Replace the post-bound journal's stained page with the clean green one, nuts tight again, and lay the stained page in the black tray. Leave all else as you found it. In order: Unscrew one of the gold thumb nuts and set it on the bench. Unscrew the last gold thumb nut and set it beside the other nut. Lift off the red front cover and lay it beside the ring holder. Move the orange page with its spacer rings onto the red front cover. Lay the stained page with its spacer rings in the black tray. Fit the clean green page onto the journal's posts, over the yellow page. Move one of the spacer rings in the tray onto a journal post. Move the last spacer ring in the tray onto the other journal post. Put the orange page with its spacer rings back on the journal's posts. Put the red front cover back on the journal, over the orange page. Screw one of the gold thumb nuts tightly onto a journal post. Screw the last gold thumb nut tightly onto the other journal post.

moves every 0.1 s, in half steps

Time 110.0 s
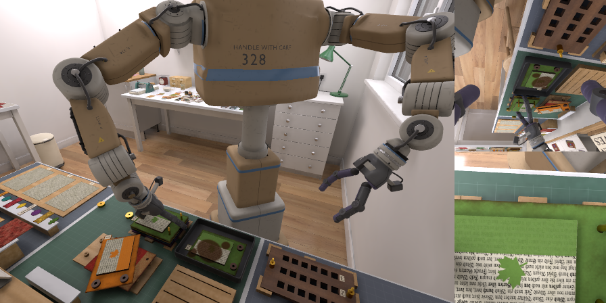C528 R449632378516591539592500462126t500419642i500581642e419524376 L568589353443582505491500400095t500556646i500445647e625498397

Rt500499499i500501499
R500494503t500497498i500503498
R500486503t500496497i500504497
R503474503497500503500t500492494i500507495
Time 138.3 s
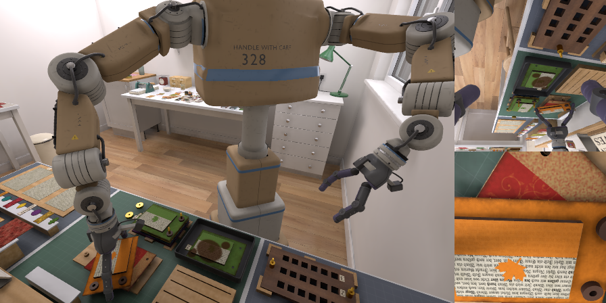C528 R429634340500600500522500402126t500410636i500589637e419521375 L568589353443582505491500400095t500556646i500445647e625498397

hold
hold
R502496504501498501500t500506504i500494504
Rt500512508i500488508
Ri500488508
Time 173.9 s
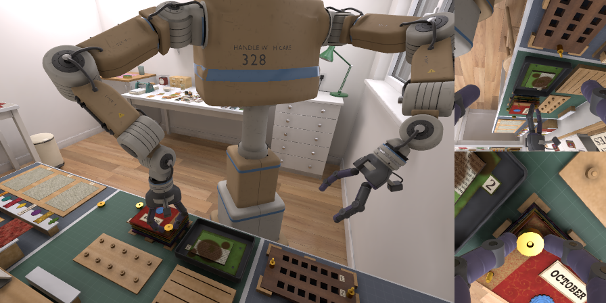C528 R459622361500600500403500474022t500480646i500519646e418517373 L568589353443582505491500400095t500556646i500445647e625498397

R502496504500602500500t500511496i500485494
R500496503499610501500
R500496503499612501500t500510497i500483494
R503496503500614500500t500511496i500484494
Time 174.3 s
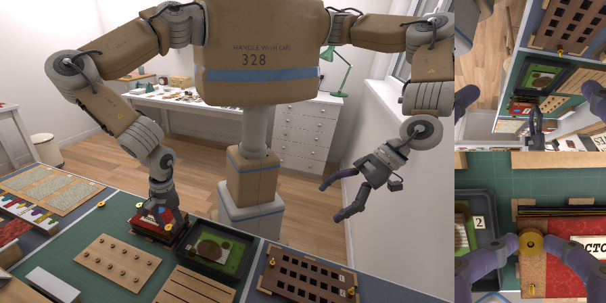C528 R459622361500600500410500544019t500482646i500518646e418519375 L568589353443582505491500400095t500556646i500445647e625498397

R503496503500614500500
R503496503500614500500
R502496504500614500500
R500496503500612500500
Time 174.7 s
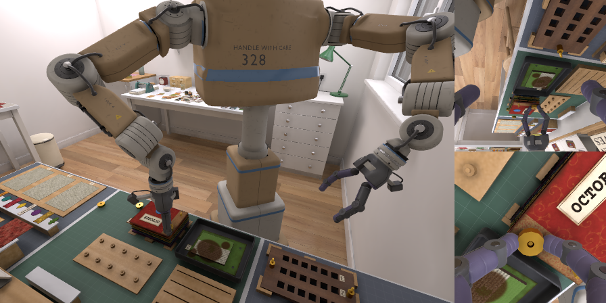C528 R459622361500600500475500597019t500482646i500518646e417522377 L568589353443582505491500400095t500556646i500445647e625498397

R500498503500612500500e501504501
R503498503500614500500
R503496503500612500500
R503496503500614500500
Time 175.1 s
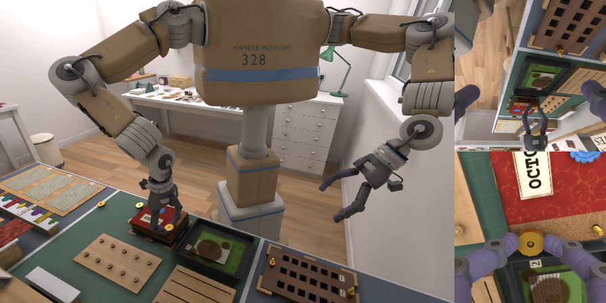C528 R459622361500600500564500577019t500482646i500518646e416523378 L568589353443582505491500400095t500556646i500445647e625498397

R502496504500612500500
R501496501500612500500
R501496501500614500500
R501496501500614500500
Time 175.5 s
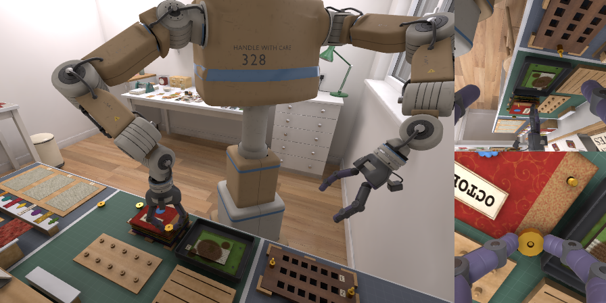C528 R459622362500600500599500514019t500482646i500518646e416525380 L568589353443582505491500400095t500556646i500445647e625498397

R501496501500614500500
R500496503500614500500
R502496504500614500500e501504501
R502496504500612500500
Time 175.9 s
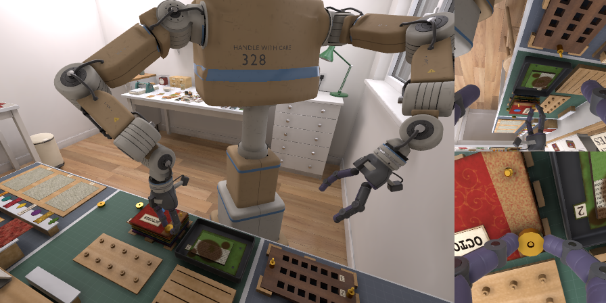C528 R459622362500600500567500426019t500482646i500518646e416527382 L568589353443582505491500400095t500556646i500445647e625498397

R500496503500614500500
R500496503500610500500
R501496501499608501500
R503496503499598501500
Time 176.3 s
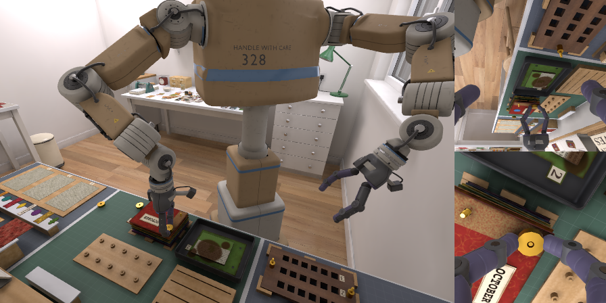C528 R459622361500600500500500400019t500482646i500518646e416529383 L568589353443582505491500400095t500556646i500445647e625498397

R503496503500580500500
R500496503500548500500
hold
hold
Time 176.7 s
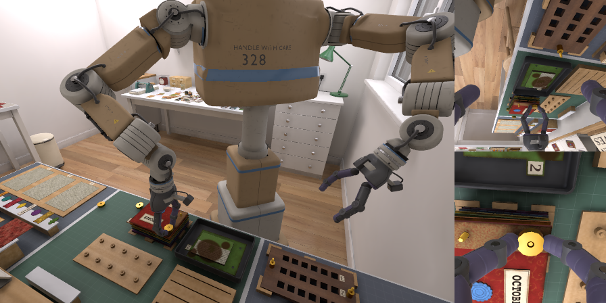C528 R459622362500600500463500407019t500482646i500518646e416530384 L568589353443582505491500400095t500556646i500445647e625498397

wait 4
R500494503
hold
hold
hold
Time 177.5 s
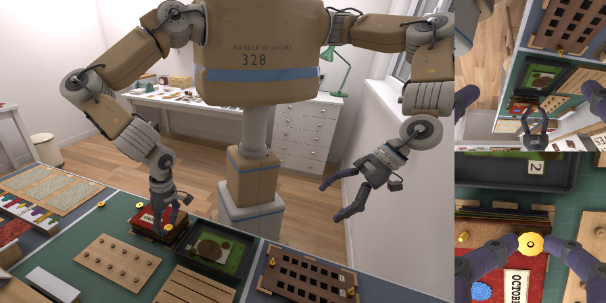C528 R459622362499600500463500407019t500482646i500518646e416530384 L568589353443582505491500400095t500556646i500445647e625498397

R500496503500496500500t500505498i500492497
R500496503500490500500t500501500i500499500
R500496503500472500500t500498500i500502500
R500496503500450500500t500496500i500504500
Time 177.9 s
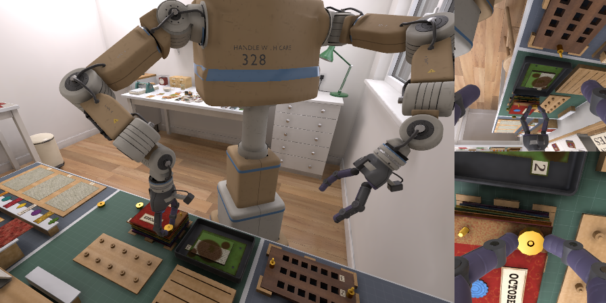C528 R459622362500600500474500404022t500481646i500519647e416530384 L568589353443582505491500400095t500556646i500445647e625498397

R501496501499422499500t500496500i500504500
R501496501497398500500i500503500
R501496501499386501500t500498500e502486486
R502496504501384501500
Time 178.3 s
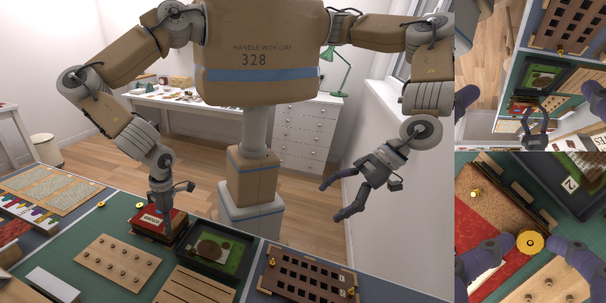C528 R459622362500600499532499405029t500477646i500523647e416527383 L568589353443582505491500400095t500556646i500445647e624498397

R501496501500388500500t500499500
R500498503500388500500t500499500
R500498503500386500500
R501496501499386501500
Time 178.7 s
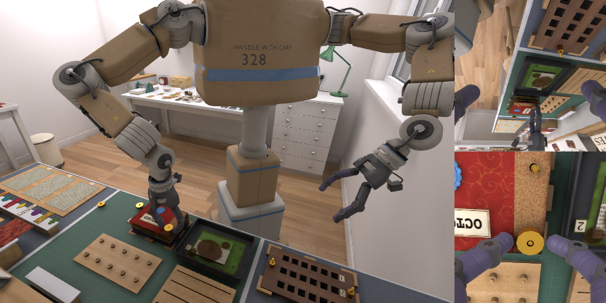C528 R459622362500600499593500462030t500476646i500523647e416525381 L568589353443582505491500400095t500556646i500445647e624498397

R500496503499384501500
R501496501500386500500
R503498503500384500500
R502498504500386500500
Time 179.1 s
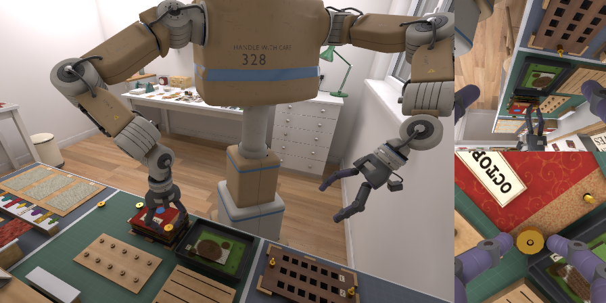C528 R459622361501600499583500555031t500476646i500523647e416524380 L568589353443582505491500400095t500556646i500445647e624498397

R500496503500386500500e504488487
R501496501499388501500
R500496503499386501500
R502496504500384500500
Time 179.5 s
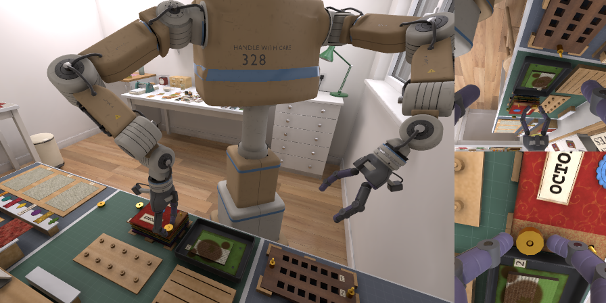C528 R459622361500600500513500599031t500476646i500523647e416522378 L568589353443582505491500400095t500556646i500445647e625498397

R502498504500384500500
R501498501500388500500
R501496501500388500500
R501496501500386500500
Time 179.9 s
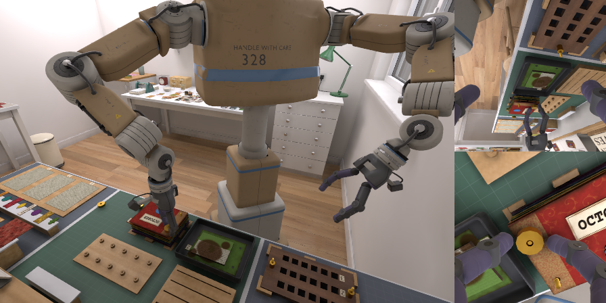C528 R459622362500600501433500575031t500476646i500523647e417520376 L568589353443582505491500400095t500556646i500445647e625498397

R500496503499386501500e507488487
R500496503497386500500
R501498501500386500500
R503498503500390500500
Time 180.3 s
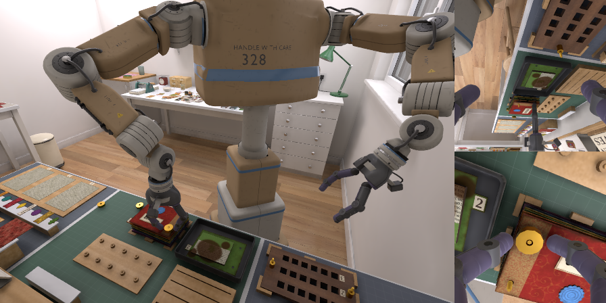C528 R459622362500600500400500497031t500476646i500523647e418518374 L568589353443582505491500400095t500556646i500445647e625498397

R500496503500402500500
R500496503500420500500
R500496503500452500500
hold
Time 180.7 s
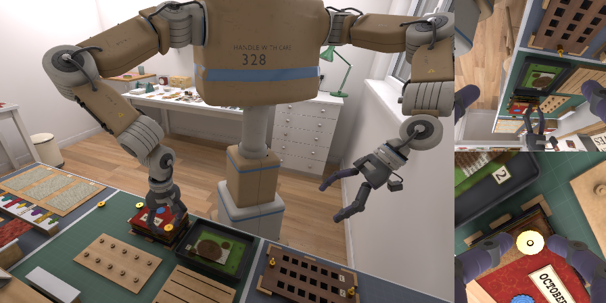C528 R459622362500600500418500443031t500476646i500523647e418517373 L568589353443582505491500400095t500556646i500445647e624498397

hold
hold
R503498503500502500500t500505500i500495500
R503500503500504500500
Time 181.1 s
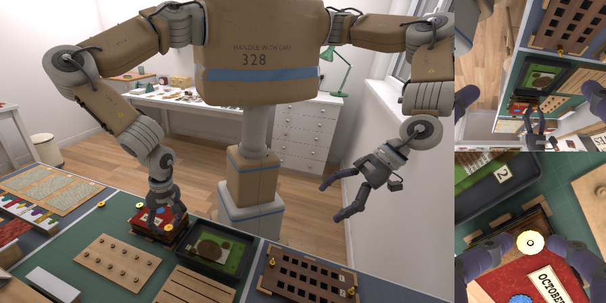C528 R459622362500600500418500442027t500478646i500521647e418517373 L568589353443582505491500400095t500556646i500445647e624498397

R503498503499508501500t500505500i500495500
R501496501499516501500i500498500
R501496501500534500500t500503499i500495498
R500498503500556500500t500507497i500488496
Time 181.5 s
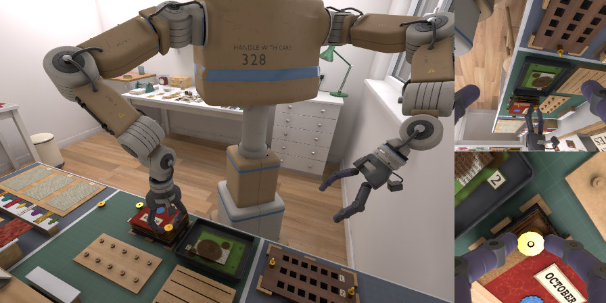C528 R459622361500600500409500459021t500481646i500519647e418518373 L568589353443582505491500400095t500556646i500445647e625498397

R500498503499582499500t500510496i500484494
R500496503499602499500
R502496504500610500500t500510496i500484494
R502496504500614500500e503504500
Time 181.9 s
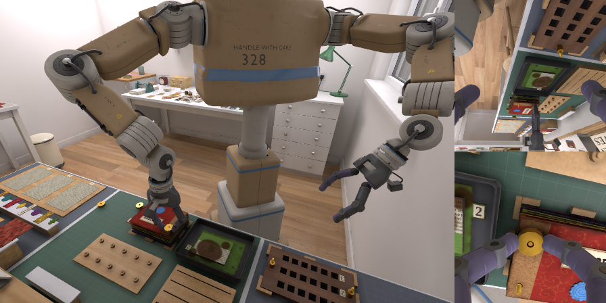C528 R459622361500600500406500533019t500482645i500518646e417519375 L568589353443582505491500400095t500556646i500445647e625498397

R503496503500616500500
R503496503500614500500
R503496503500612500500
R500496503500614500500
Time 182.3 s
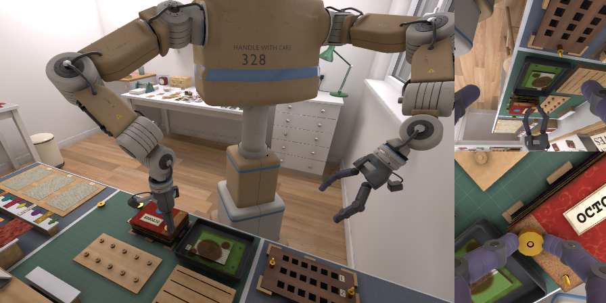C528 R459622361500600500455500589019t500482645i500518646e417521376 L568589353443582505491500400095t500556646i500445647e625498397

R500496503499612499500
R503496503500612500500
R503496503500612500500
R501496501500614500500
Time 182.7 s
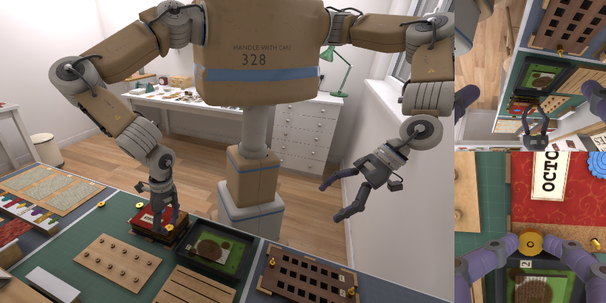C528 R459622362500600500546500589019t500482645i500518646e416523378 L568589353443582505491500400095t500556646i500445647e625498397

R500496503500614500500
R501496501500614500500
R501496501500612500500e503504500
R500496503500612500500
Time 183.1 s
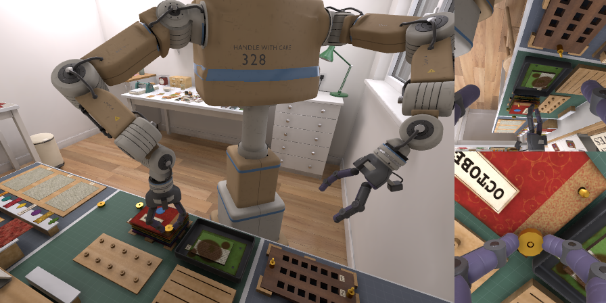C528 R459622361500600500594500533019t500482645i500518646e416525380 L568589353443582505491500400095t500556646i500445647e625498397

R500496503499612501500
R502496504500616500500
R503496503499616499500
R501496501500614500500
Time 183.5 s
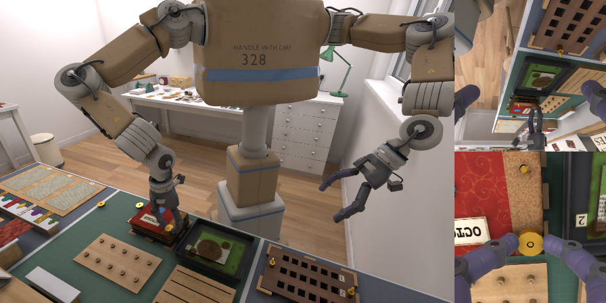C528 R459622361500600499581500442019t500482645i500518646e416527382 L568589353443582505491500400095t500556646i500445647e625498397

R501496501500612500500
R502496504500612500500
R500496503500614500500
R500496503500612500500e503506503
